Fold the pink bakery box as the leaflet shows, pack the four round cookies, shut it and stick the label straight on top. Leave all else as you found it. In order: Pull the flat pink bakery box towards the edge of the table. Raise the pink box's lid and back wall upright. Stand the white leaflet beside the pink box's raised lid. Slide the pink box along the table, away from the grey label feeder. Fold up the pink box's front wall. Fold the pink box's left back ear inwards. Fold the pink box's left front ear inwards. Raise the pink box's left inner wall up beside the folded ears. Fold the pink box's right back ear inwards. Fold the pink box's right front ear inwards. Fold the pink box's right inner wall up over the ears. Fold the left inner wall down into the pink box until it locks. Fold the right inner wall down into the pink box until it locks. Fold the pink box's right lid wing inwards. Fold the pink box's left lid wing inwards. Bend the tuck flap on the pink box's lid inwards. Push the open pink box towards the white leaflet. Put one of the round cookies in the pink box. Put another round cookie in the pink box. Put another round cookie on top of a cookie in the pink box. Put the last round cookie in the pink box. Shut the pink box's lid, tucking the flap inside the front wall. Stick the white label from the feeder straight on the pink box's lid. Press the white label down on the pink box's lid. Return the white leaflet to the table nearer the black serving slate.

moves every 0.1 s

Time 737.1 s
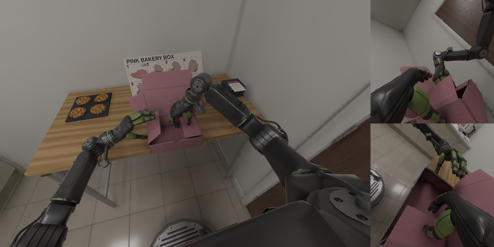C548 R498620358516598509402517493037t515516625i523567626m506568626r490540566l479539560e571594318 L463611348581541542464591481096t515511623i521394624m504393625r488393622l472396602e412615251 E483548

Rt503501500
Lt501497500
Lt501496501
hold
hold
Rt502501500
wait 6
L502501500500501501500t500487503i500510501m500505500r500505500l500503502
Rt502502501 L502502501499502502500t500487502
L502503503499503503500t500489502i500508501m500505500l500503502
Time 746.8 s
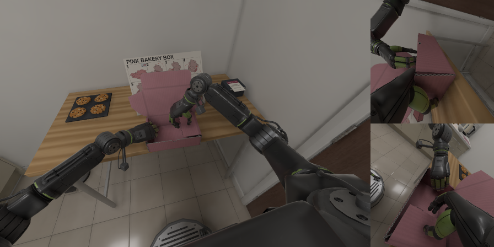C548 R498620359516598509402517493035t514517625i523567626m506568626r490540566l479539560e570594319 L459633357495571570403514479019t513472623i521438625m503439625r488439622l472442610e395598258 E483548

hold
Rt503500500 Lt502490498i500506499m501505499
Lt503479493i499512496m501508497r500503499l500502499
Lt505467487i499519493m501511496r500505498
Lt505466486i499519492m501512495
Lt506465485i499520492m501513495l501502500
Lr501504499
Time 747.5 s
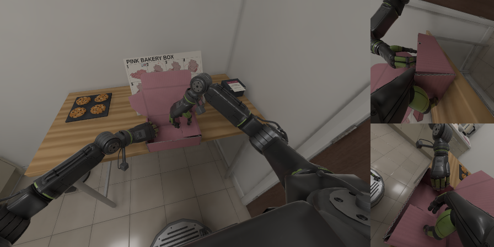C548 R498620359516598509402517493036t514517625i523567626m506568626r490540566l479539560e570594319 L459633357495571570403514479015t512470623i520440625m505440626r487440621l471442609e395598258 E483548

Ll501503499
Rt503499501 Ll501504499
hold
hold
Rt503499500 L500501499
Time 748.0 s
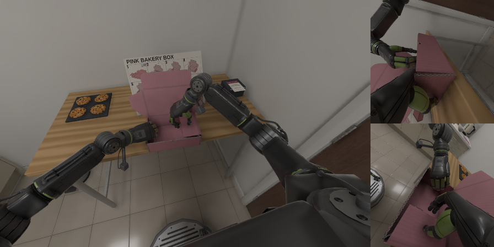C548 R498620359516598509402517493036t515517625i523567626m506568626r490540566l479539560e570594319 L459633357495571570403514479014t513470623i520441625m505441625r488441621l471443609e395598258 E483548

L500497499
L500496499501500495500
L500495499502500491500t505467485i500515494r500504499l501504499
L499494499503499490500i500512495m500508496
L499494499503499490500i500511496e494496496
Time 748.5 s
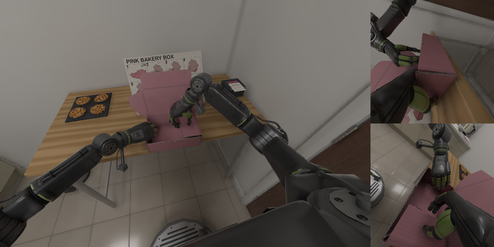C548 R498620358516598509402517493036t516516625i523567626m506568626r490540566l479539560e570594318 L459632356501571570405523478010t513469623i520446624m505444625r488441621l473440610e394598255 E483548

Rt501500500 L499494500502500493500t504466484i500509496r500504498e495495498
Lr500505498l500508498e498498499
Ll499508498
L500495500m500507497
Li500508497r501505498
hold
Rt501500501
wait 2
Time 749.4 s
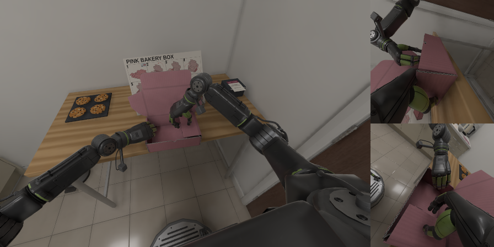C548 R498620358516598509402517493035t515517625i523567626m506568626r490540566l479539560e570594318 L458632356503571570405525479010t513469623i521446624m505443625r488441621l473440610e393596255 E483548

Rt501500500
Rt501500500 L501497500502500499500
Rt500499500 L501500500501500503500
L502504499500500505500l499508498
L502508499500500507500
Rt501500500 L502512499500499506500
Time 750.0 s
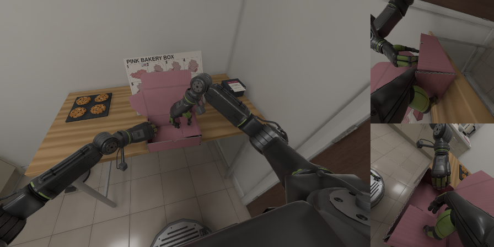C548 R498620358516598509402517493036t514516625i523567626m506568626r490540566l479539560e571594318 L459632356497572570404517479009t513468623i521445624m505443625r488442621l472442610e394596257 E483548

L502516499
L501518499t506468486i499515493m500509496r500503499l501503499
L501518499
Rt503501501 L501515499
L501510499
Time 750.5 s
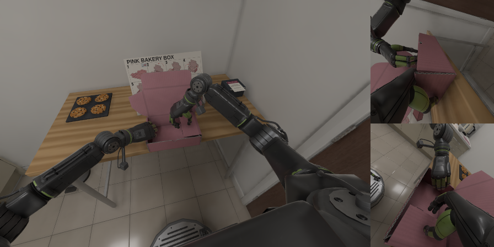C548 R498620359516598509402517493036t513516624i523567626m506568626r490540566l479539560e570594319 L459633357496572569403515479009t513469623i523446624m504444625r488442621l472442610e395597259 E483548

L501507499
Rt503501500 L501507499
Rt503501500 L501507499501500501500
hold
hold
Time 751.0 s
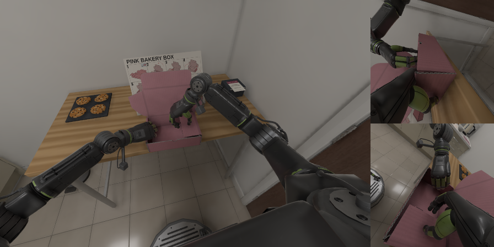C548 R498620359516598509402517493036t515517625i523567626m506568626r490540566l479539560e570594319 L459632357495572570403514479009t514469623i523446624m504444625r488443621l472443610e395596258 E483548

L501504499t502483494i498507497m500504498r500501500l500502500
L501501499t499500500i500501500m500501500r500499500l500499500
L501498499t500502500i500498500m500498500r500498500l500498500
L500496499t500504500i501496500m500496500r500496500l501497500
Rt502500500 L500495499t501509500i501488500m500491500r500490500l499486500
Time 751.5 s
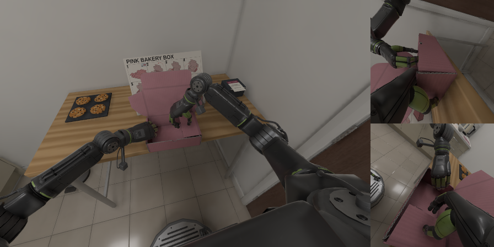C548 R498620358516598508402517493036t516517625i523567626m506568626r490540566l479539560e570594318 L459632356495572569403514479016t514472623i523442624m504441625r488439621l473440610e395596257 E483548

Lt501510501i500484501m500485500r500490500l500488500
Lt501505501i499488501m500489500r500491501
Li498495501r500495501l500495499
hold
L501499500t500499500
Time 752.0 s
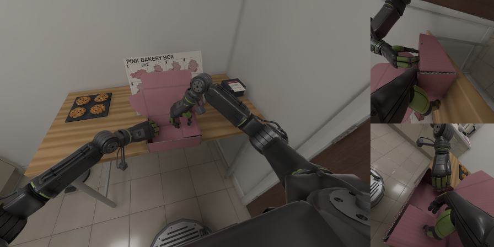C548 R498620358516598509402517493036t515517625i523567626m506568626r490540566l479539560e571594318 L459631356495571570403514479035t515479624i522429626m504428625r488429622l472426609e394596257 E483548

Lr500499500l500499500
Rt501500500
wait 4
Rt502501501
hold
hold
hold
Rt502488500i500513500m500512500 Lt500495500i499506500m500504500r500506500l500505500
Rt502480499i500518500m500518500
Rt503479498 Lt500495500i500506500m500504500r500506500l500505500
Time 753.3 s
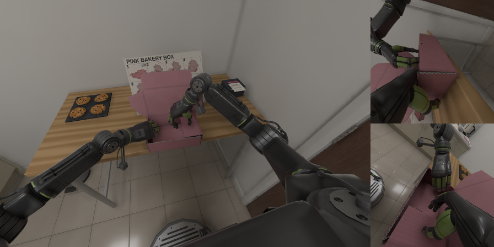C548 R498620358516598508402517493054t514509625i523578626m506578626r490540566l479539560e571594318 L459631356495571570403514479028t515475624i521433626m504431625r488432622l472429609e395596257 E483548

Rt504486498 Lt500496500i500506500m500504500r500506500l500505500
Rt503493499i500503500 Lt500496500i500506500m500504500r500506500l500505500
Rt503497500 Lt500496500i500506500m500504500r500506500l500505500
Rt502500501 Lt500501500i500502499m500505500r500506500l500505500
Rt501502501 Lt500501500i500501499r500506500l500505500
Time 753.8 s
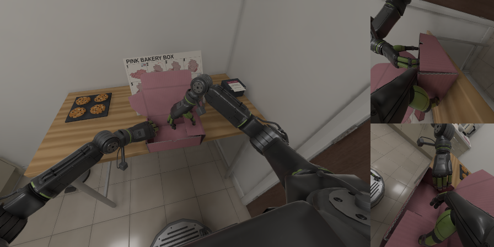C548 R498621358516598508402516493077t517494623i523586626m506586626r490540566l479539560e571594317 L459631356495571570403514479019t515472625i521439626m504437625r488440622l472437609e394596257 E483548

Lm500505500r500501499l500505500
Rt501504501 Lm500505500l500505500
Lm500505500l500505500
Rt500505501 Lt501488498i500505499m500502499r500502499l500501500
Rt500505500 Lt502475492i499511496m500504497l500501500
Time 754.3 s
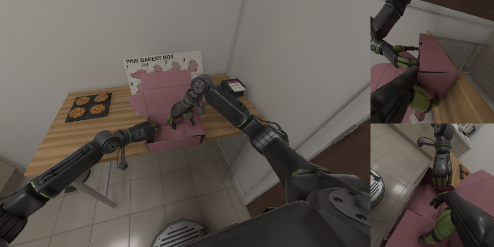C548 R498621358516598508402516493075t516495624i523586626m506586626r490540566l479539560e571594317 L459631356495571570403514479016t515472625i521440625m504442626r487441621l472443609e394596257 E483548

Rt500506500 Lt504465485i499517493m501508495r500504499
Lm501509495l501503499
Lt504468486i500515494m501510496r501505498l501505499
Rt501504501 Lt504470487m500508497r501505498l501506498
Li499510496r501505498
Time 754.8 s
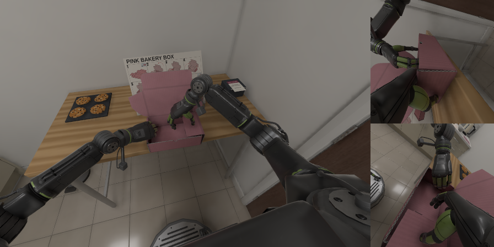C548 R498621358516598508402517493072t515499624i523586626m506586626r490540566l479539560e571594317 L459631356494571570403513479005t515466623i522447623m504445624r488443621l473442610e394596257 E483548

hold
Lt503470486i499509496
Lm500505498
hold
hold
hold
hold
L501498499
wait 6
Rt501504501 Ll501506498
hold
hold
Rt501504500 Li499508497
hold
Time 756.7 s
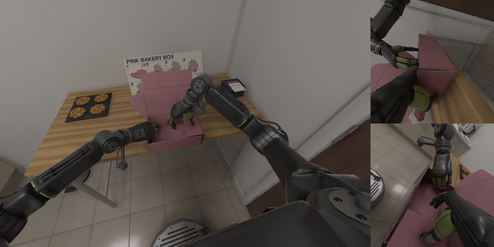C548 R499621358516598508402517493071t515500625i523586626m506586626r490540566l479539560e571594318 L459631356495572570403513479005t515466623i521447623m504445624r488443621l473442609e394596257 E483548

Rt501503500
Lt503471487m501505498
hold
hold
Lm500504498
Rt501503501
Rt501504501
Lr500505498
hold
Rt501503500
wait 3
Lm500504499
hold
R500498499
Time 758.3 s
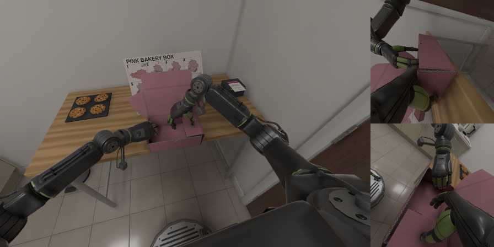C548 R498621358516598508402517493071t515500624i523586626m506586626r490540566l479539560e571594317 L459631356495572570403513479005t515466623i521447624m504445625r487443621l472442609e394596257 E483548

R499493498500500503500 Lt502471487
R499488498500500505500
R500485499500500505500 Lr501505498l501506498
R501483498499501507500t502501500
R504480498499502509500 Lr501505498
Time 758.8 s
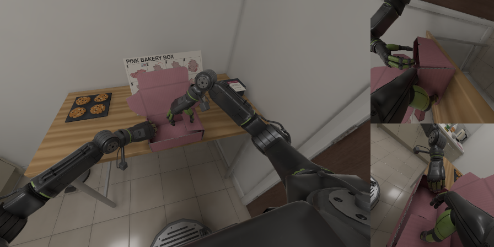C548 R498614357506600507400507493068t516503625i523586626m506586626r490540566l479539560e572594317 L459631356495572570403513479004t516464623i521446624m504445625r488444620l472444609e394596257 E483548

R508480498499503512500 Li500510495
R511478498498504514500t500498500 Li500512495
R514477498498504516500t498497500 Lt501470487i499516494m501507498
R515477497498504516500t498500500
R513481497498504513500t499504500
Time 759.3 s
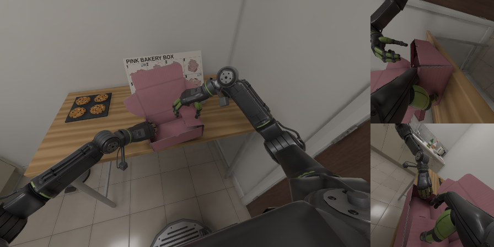C548 R503602357480598504402480501070t515501625i523586626m506586626r490540566l479539560e582596312 L459631356495572570403514479004t516464624i520445625m505446625r488446620l472446608e394596257 E483548

R507489498499502507500t500507500
hold
hold
hold
hold
R500499499
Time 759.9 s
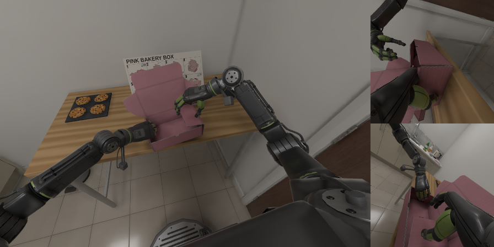C548 R504601357476597504403476502063t516507625i523586626m506586626r490540566l479539560e584597311 L459631356495572569403514479004t516464624i520445625m505445625r488446620l472446608e394596257 E483548

R500498498 Lt499470486i499516493m500507497
L500499498
hold
R501499499 Li502517492l502502500
hold
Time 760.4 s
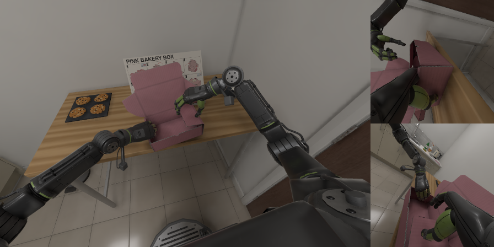C548 R504600356476597504403476502063t516507625i523586626m506586626r490540566l479539560e584597311 L459631356495572570403514479004t516464624i523445625m504446625r488446620l473446608e394596257 E483548

hold
Rt499499500i500502500m500501500 Li495513494r500503499l501503499
Rt499493500i499508500m500505500r500498509l501499503 Lt500468485i493511495
Rt499486500i498513500m499512500r498507535l502498519
Rt500483499i498513500m498517500r496537553l498517543 Lt501469485i496514493l503504499
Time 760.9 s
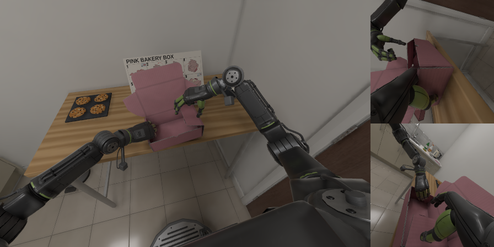C548 R504600356476597504403476502083t514497625i522597626m506594626r490540589l480536572e584597311 L459631356495572570403514479004t515464624i522445625m504446626r488446620l472446609e394596257 E483548

Rt500487498i498512498m498515499r496563544l493552543 L500498499i498516492m500507496
Ri499507498r496558521l492565522
Rr502533502l495549500
Rr502513498l499519494
Rt500503501i500496501m500496500r502500499l500501500
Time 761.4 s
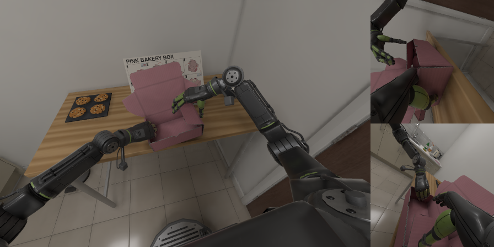C548 R504600356476597504403476502096t515488623i521606624m504606625r488605622l472601604e584597311 L459631356495572570403514479004t515464624i523445625m504446625r488446620l473447609e394596257 E483548

Rt500504501i500492501m500494500r500497499 L501498499499501502500
R500499499500500501500i500493501m500494500 L502498500498503506500
R511499501500500506500t500504501i500498501m500499501r500496500 L503499500498505508500
R524499504500499512500t501510502i500496501m500497501 L504500500498505508500
R530499505499498516500t500503500i500498500m500499500 L504501499499503505500l501502499
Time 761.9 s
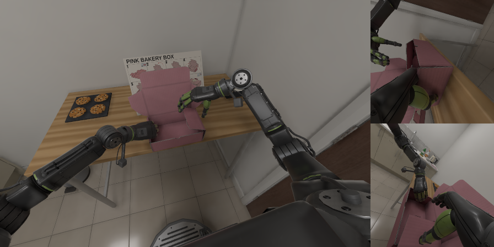C548 R511600358465593503407465501086t515497625i521597626m504599626r488599622l472599605e588599307 L460631356491573568401501485004t515464624i523445625m504446625r488446620l473447609e395594261 E483548

R530499506499498517500t500507502i500495501m500496500 L502503498
R527501505499498516500t500512502i500494501m500495500 L500507498
R523504504499498516500t500498499i500502500m499500500 L499511498500500500500
R518507504499499516500m500502500 L499514498
R514511504500500516500 L499517498
